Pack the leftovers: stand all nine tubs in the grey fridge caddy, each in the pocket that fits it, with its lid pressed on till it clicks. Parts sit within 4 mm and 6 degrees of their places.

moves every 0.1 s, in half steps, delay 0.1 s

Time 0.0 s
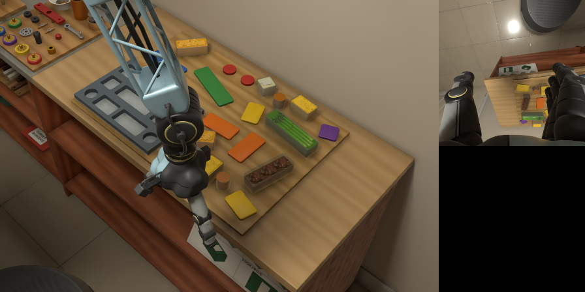C549 R484732409500600500441500580153t500408676i530590678m500590678r470590678e441556406

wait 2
R500498500
Re494502500
Re490504499
Re485506499
Re485506499
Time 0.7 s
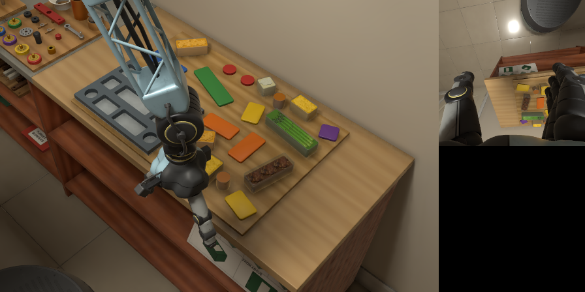C549 R484732409500600500441500581153t500408676i530590678m500590678r470590678e439556406

Re484508498
Re479508499
R500498500e477510498
Re473510497
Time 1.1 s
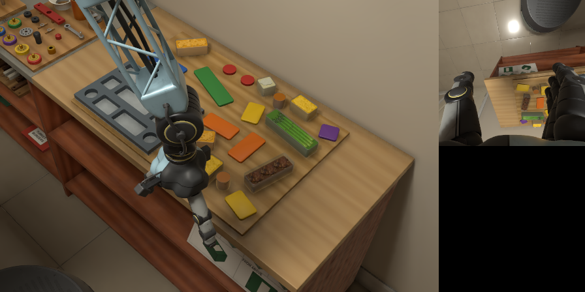C549 R484732409500600500441500581153t500408676i530590678m500590678r470590678e437558406

Re471512498
Re471516498
Re468516499
Re468516499
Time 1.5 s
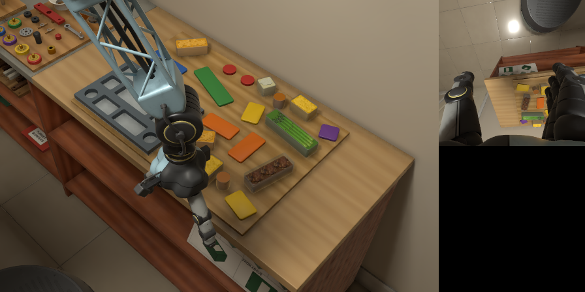C549 R484732409500600500441500581153t500408676i530590678m500590678r470590678e431560405

Re468518499
Re468518499
Re468520501
Re468520501
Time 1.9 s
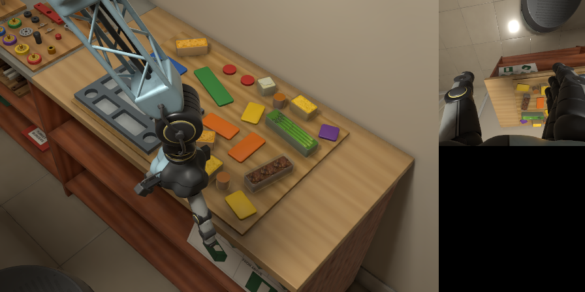C549 R484732409500600500441500581153t500408676i530590678m500590678r470590678e425564405

Re468520501
Re470522502
Re469522504
Re469524504
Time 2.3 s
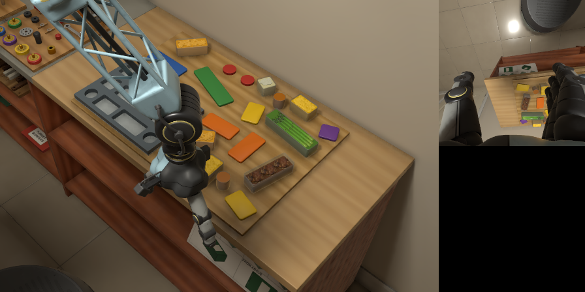C549 R484732409500600500441500580153t500408676i530590678m500590678r470590678e417569406

Re469524504
Re469524504
Re469524504
Re471526505
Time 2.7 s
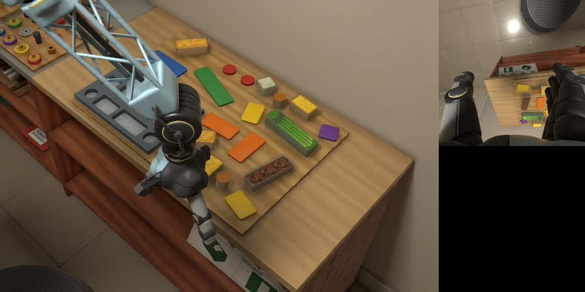C549 R484732409500600500441500580153t500408676i530590678m500590678r470590678e411574407

R500500500e473524505
Re477522505
Re482518504
Re486514504
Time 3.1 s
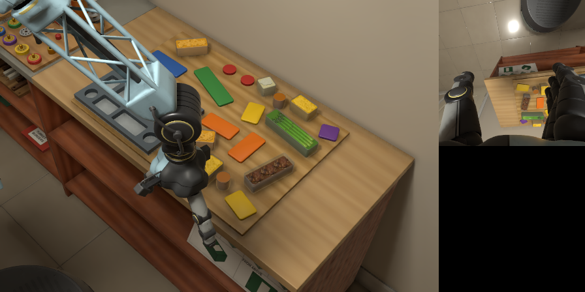C549 R484732409500600500441500581153t500408676i530590678m500590678r470590678e406577408

hold
Re493508502
R500502500
hold
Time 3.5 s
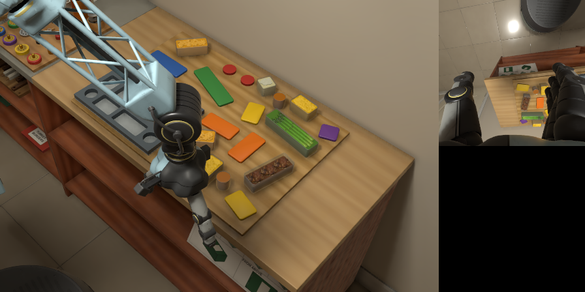C549 R484732409500600500441500581153t500408676i530590678m500590678r470590678e404579408

hold
hold
hold
B504500494
B515500482
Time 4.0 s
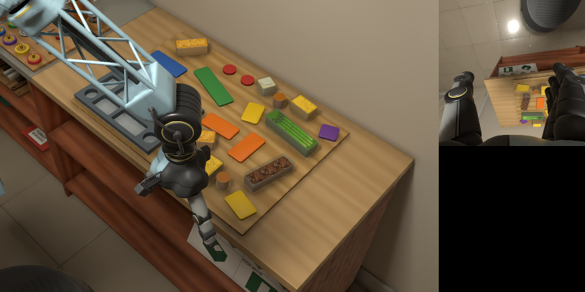C549 R484732409500600500441500581153t500408676i530590678m500590678r470590678e404580408

B529499465
R504504499 B541498450
B549497439
R499500496 B554497434
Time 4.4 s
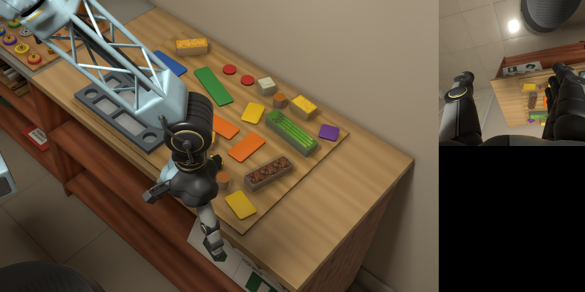C549 R493732400500600500450500586153t500408676i530590678m500590678r470590678e415580408

B555497433
B551497437
B544498445
B533498459
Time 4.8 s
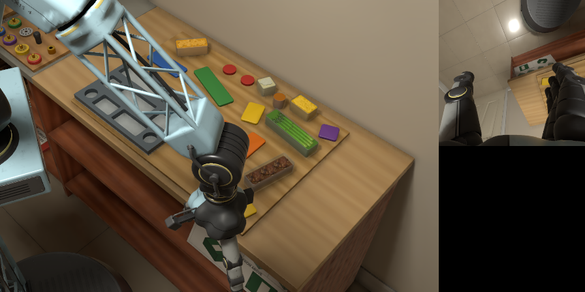C549 R504732385499600500464500593153t500408676i530590678m500590678r470590678e426580405

B520499476
R499500504
hold
R499498504
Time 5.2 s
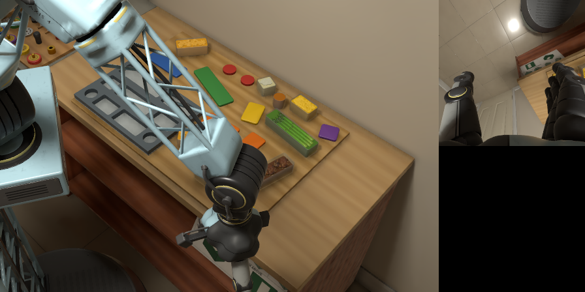C549 R509733377499600500472499596153t500408676i530590678m500590678r470590678e433580403

hold
hold
hold
R507510528t500501500i500499500m500499500r500499500
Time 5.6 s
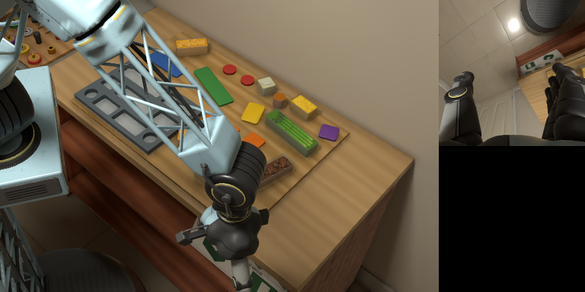C549 R508732377500600500472500596153t500408676i530590678m500590678r470590678e433580404

R517520555500498500500t500505500i500495500m500495500r500495500
R522528576500496500500t500508500i500492500m500492500r500492500
R521528578500494500500t500510500i500490500m500490500r500490500
R521528579500494500500t500510499i500490499m500490499r500490499
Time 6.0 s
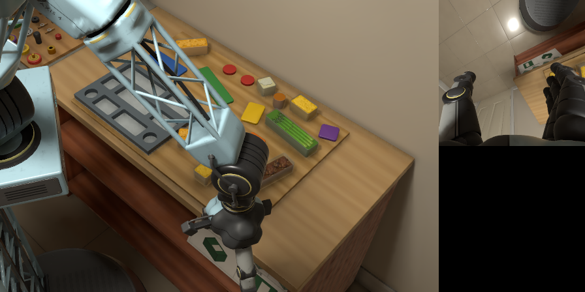C549 R511736386500600500471500596149t500412676i530585679m500585679r470585679e436581406

R523528580500494500500t500509499i500490499m500490499r500490499
R522528582500494500500t500507500i500490500m500490500r500490500
R521528579501494498500t500506500i500490500m500490500r500490500
R521530578501494498500t500506500i500489500m500489500r500489500
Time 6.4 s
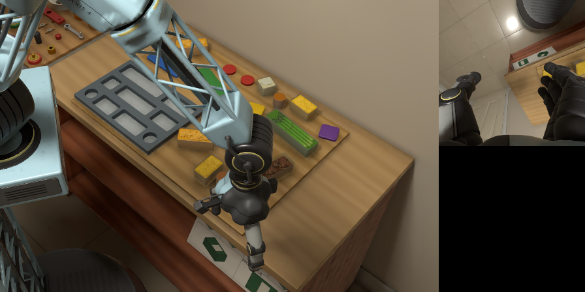C549 R516742404499600500466500594123t500424676i530570678m500570678r470570678e444583412

R523530578500494500500t500507500i500489500m500489500r500489500
R525528581500494500500t500508499i500489500m500489500r500489500
R523528580502492501500t500509499i500489500m500489500r500489500
R521528579503492499500t500509500i500488500m500488500r500488500
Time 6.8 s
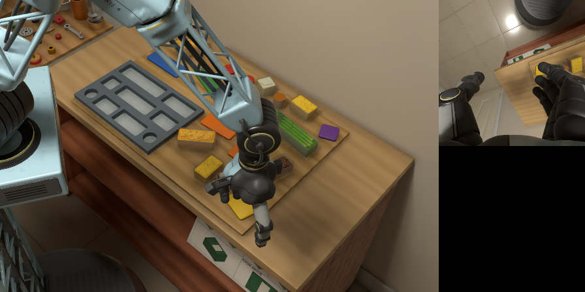C549 R520748420499600499462500593102t500432676i530557678m500557678r470557678e453587417

R521528579501492498500t500509500i500490500m500490500r500490500
R523528580500494500500t500510500i500495500m500495500r500495500
R523528580500492500500t500511500i500496500m500496500r500496500
R523530578500492500500t500510500i500498500m500498500r500498500
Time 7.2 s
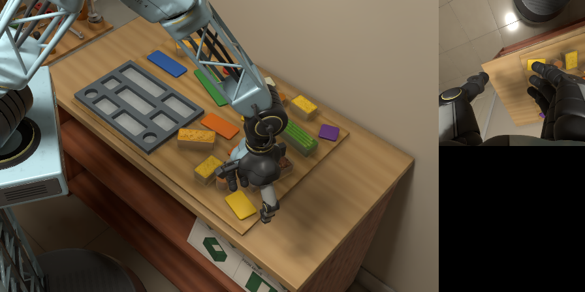C549 R525754436499600500458500591082t500442676i530547678m500547678r470547678e461591424

R521528579501492498500t500501500i500499500m500499500r500499500
R520528581501494498500t500502500i500497500m500497500r500497500
R521528579501494498500t500501500i500499500m500499500r500499500
R523530578500494500500t500505500
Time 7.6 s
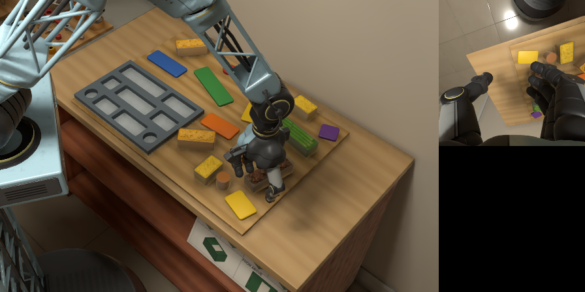C549 R529760452500600500453500588074t500448676i530545678m500545678r470545678e468596433

R523528578500494500500t500501500
R523528580501494498500t500504500i500498500m500498500r500498500
R521528579503494499500t500501500i500501500m500501500r500501500
R521528578502494501500t500502500i500499500m500499500r500499500
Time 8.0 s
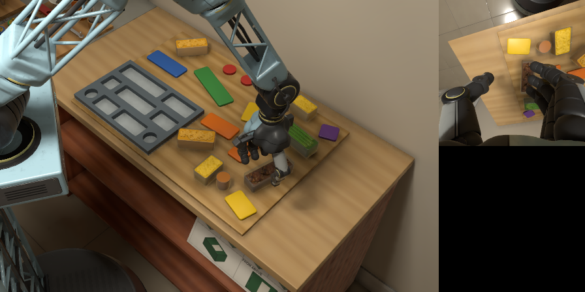C549 R534766468500600499449500586070t500451676i530544678m500544678r470544678e475602442

R523528578t500502500i500501500m500501500r500501500
R520526575501496498500
R517524565
R511514540
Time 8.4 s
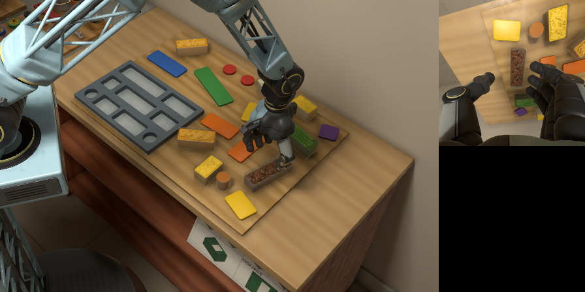C549 R538771482499600500447500585069t500452676i530544678m500544678r470544678e480607449

R504506514500500500500
hold
hold
hold
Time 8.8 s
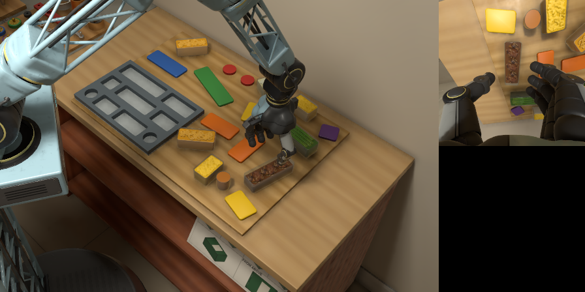C549 R539772487500600500446500584069t500452676i530545678m500545678r470545678e481609452

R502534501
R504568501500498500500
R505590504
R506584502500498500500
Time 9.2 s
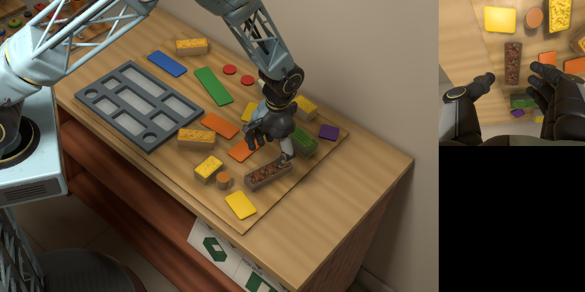C549 R539779487500600500446500584069t500452676i530545678m500545678r470545678e485614453

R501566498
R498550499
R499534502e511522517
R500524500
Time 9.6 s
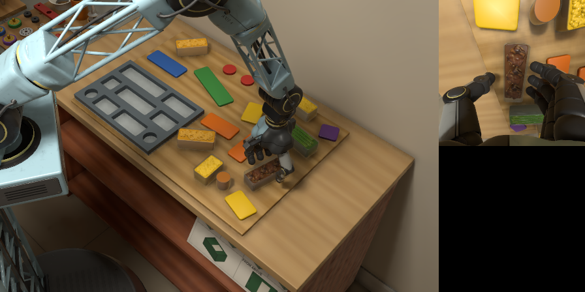C549 R540793488499600500445500584070t500452676i530545678m500545678r470545678e492624457

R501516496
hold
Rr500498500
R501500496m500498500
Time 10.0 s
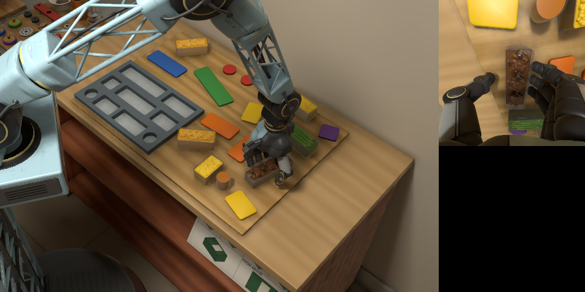C549 R540796488499600500445500584071t500452676i530546678m500546678r470546678e492626458

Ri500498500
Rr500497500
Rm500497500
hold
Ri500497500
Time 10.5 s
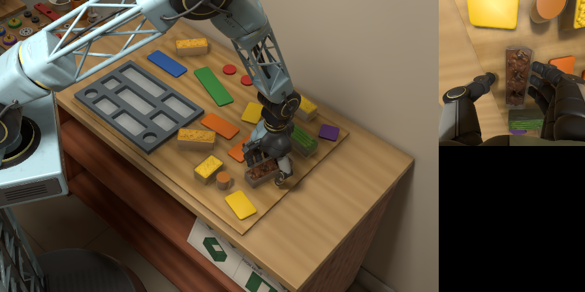C549 R540796488500600500445500584071t500452676i530546678m500546678r470546678e492626458

R499488502i500498500r500497500
R495470513i500499500
R495452520i500501500m500499500r500499500
R495446515500498500500m500501500r500501500
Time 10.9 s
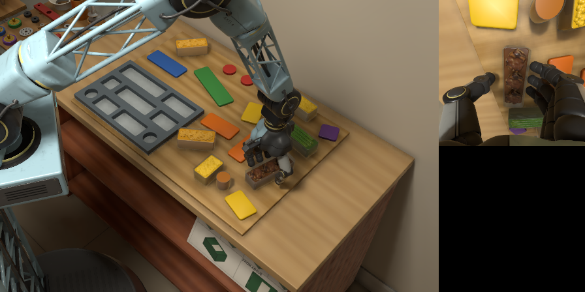C549 R540794489500600500445500584068t500452676i530544678m500544678r470544678e491624458

R497458508
R497478501
Rr500501500
hold
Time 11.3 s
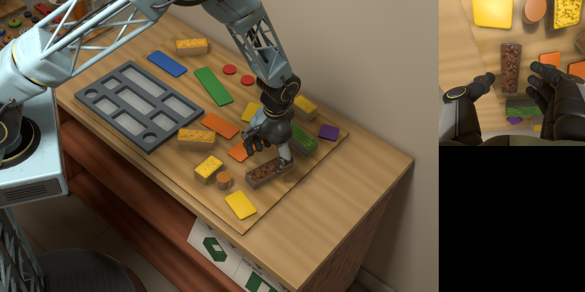C549 R539786491500600500445500583069t500452676i530545678m500544678r470544678e487618457

hold
hold
R510518501
R516534502
R515544501
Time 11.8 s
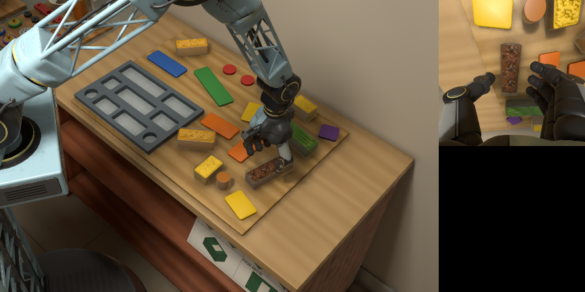C549 R539786491500600500445500583069t500452676i530545678m500544678r470545678e488619458

R506540500
R500532500
R498524499
R500512500
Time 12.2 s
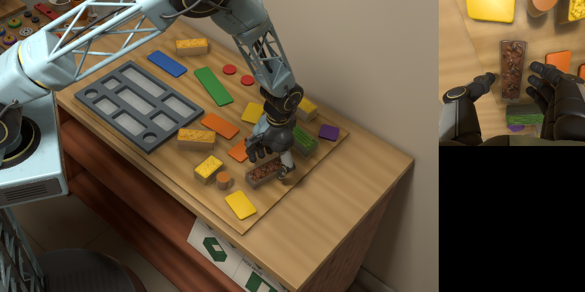C549 R541795491499600500445500583069t500452676i530545678m500544678r470545678e492626459

hold
hold
hold
hold
Rt500504500i500496500m500496500r500496500
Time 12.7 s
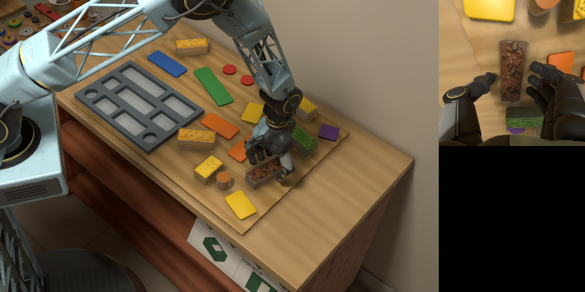C549 R541796491500600500445500583069t500453676i530545678m500544678r470545678e493627459

Rt500507500i500493500m500493500r500493500
Rt500510500i500490500m500490500r500490500
Rt500511500i500489500m500489500r500489500
Rt500502500i500499500m500499500r500499500
Rt500504499i500498500m500498500r500498500
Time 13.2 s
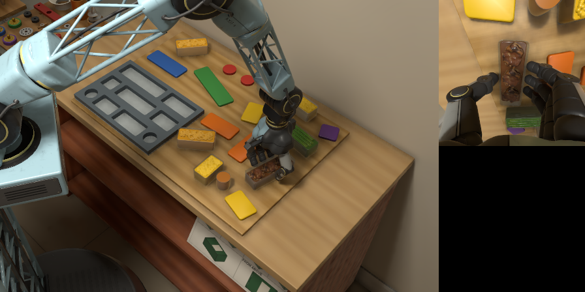C549 R541796491500600500445500583050t500462676i530535678m500535678r470535678e493627459

Rt500507498i500498499m500497499r500497499
Rt500510498i500495499m500495499r500495499
Rt500509498
R500498500t500510498i500495499m500494499r500494499
R500482500i500494499
R500454500
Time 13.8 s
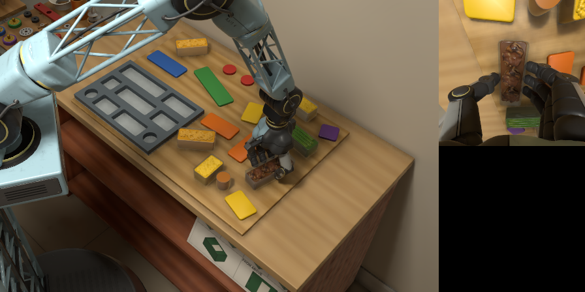C549 R541796491500600500445500583048t500463676i530534678m500534678r470534678e493627459

R495424502500502500500
R487402508500506500500
R469410523500510500500
R446436540500516500500
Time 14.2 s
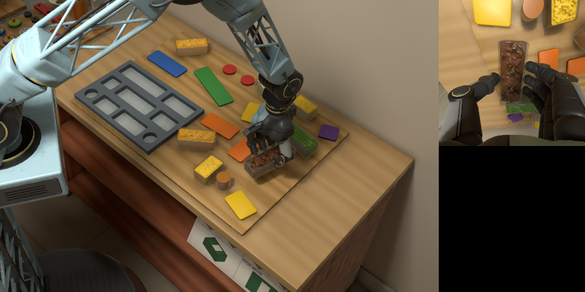C549 R539779493500600500448500585048t500463676i530534678m500534678r470534678e484614457

R419468556500522500500
R401486569499528502500
R393496575499534502500
R391500576499538502500
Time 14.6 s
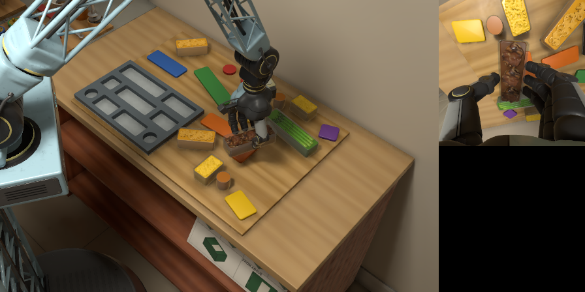C549 R523775504500600500462500592048t500463676i530534678m500534678r470534678e476607466

R391500576500540500500e438476593
R389498575500544500500
R391496576500544500500
R393498575499544502500
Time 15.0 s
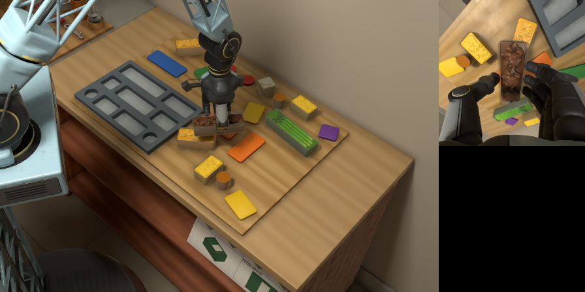C549 R498775521500600500494500600048t500463676i530534678m500534678r470534678e461601488

R396498572499544502500
R398498568499544502500
R399498568502542501500
R399500568502540501500
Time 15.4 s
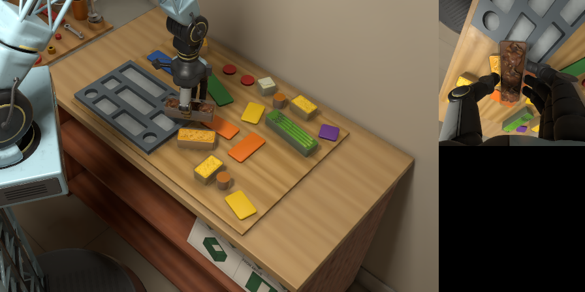C549 R477775535500600500525500597048t500463676i530534678m500534678r470534678e446599503

R399500568500538500500
R397498570499538502500
R396498572500538500500
R396498572502534501500
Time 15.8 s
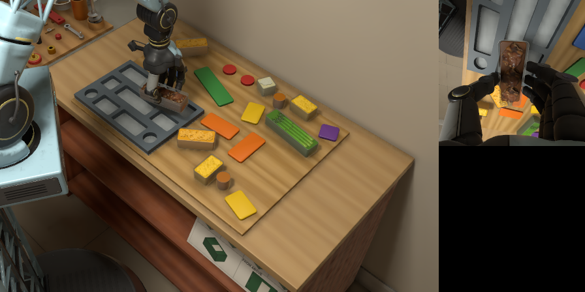C549 R457775549500600500550500586048t500463676i530534678m500534678r470534678e429599515

R396502572500530500500
R408520561500526500500
R428542547500520500500
R458558528501512503500
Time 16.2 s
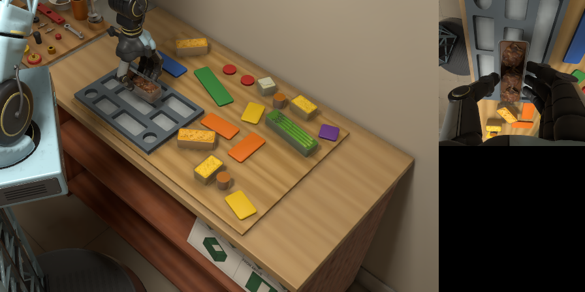C549 R440778560500600499565500576048t500463676i530534678m500534678r470534678e416601523

R482560515501506503500
R495542502
hold
hold
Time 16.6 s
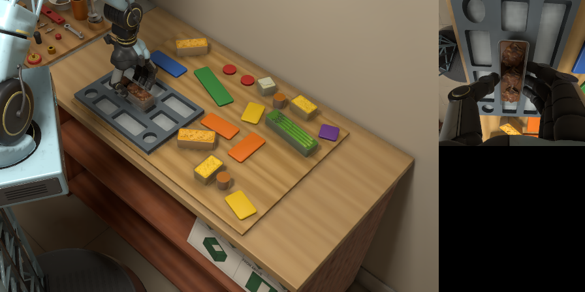C549 R436788563499600499568501573048t500463676i530534678m500534678r470534678e416609532

hold
hold
hold
hold
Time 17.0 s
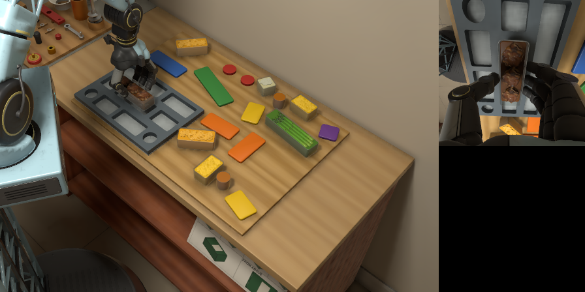C549 R436788563499600500568501574048t500463676i530534678m500534678r470534678e416609531

R503506497
R504514495
R503522497
R503524499
R500524500
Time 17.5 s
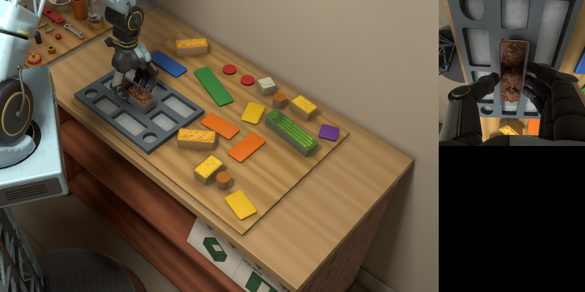C549 R437791563499600500568501574048t500463676i530534678m500534678r470534678e419613533

R501520498
R501512498
hold
hold
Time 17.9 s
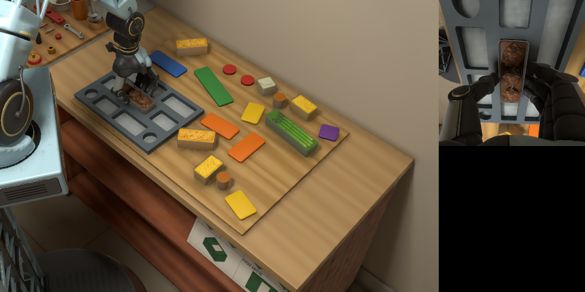C549 R437795563499600500568500574048t500463676i530534678m500534678r470534678e420615535

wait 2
Rt500505499i500498499m500497499r500497499
Rt500500499i500499500m500499500r500499500
R500498500t500499500i500501500m500501500r500501500
R500496500m500501500r500501500
R500488500t500499500i500501500m500502500r500502500
R503476499i500502500m500502500r500502500
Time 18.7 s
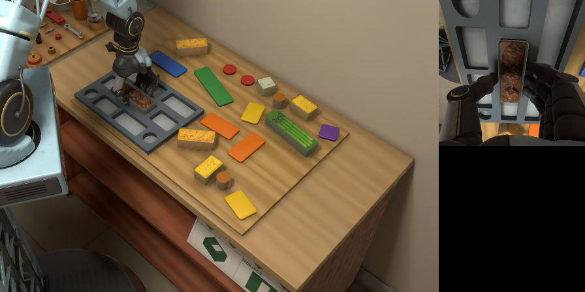C549 R437794563499600500568500574051t500461676i530535678m500535678r470535678e420614534

R510452501500502500500t500496500i500504500m500504500r500504500
R520434503i500504500e475454468
R544438507500504500500t500498500m500503500r500503500e490464469
R568458511498506499500i500502500m500502500r500502500e514484479
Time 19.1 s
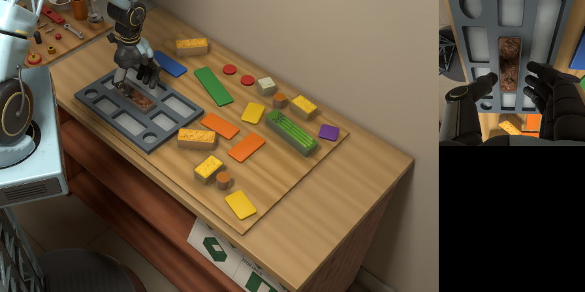C549 R439785563499600500568500573057t500458676i530538678m500538678r470538678e417608530

R600480516498510499500e542506489
R620492519500512500500e556520497
R629500518500514500500
R631500519500514500500
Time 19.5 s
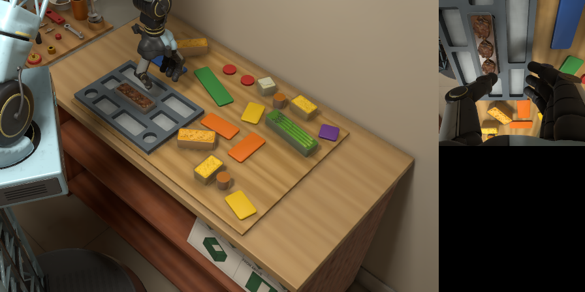C549 R463781567499600500574501567059t500458676i530540678m500540678r470540678e427609527

R633500519500516500500
R633500519501516498500
R632500521501518498500
R631500521501518498500
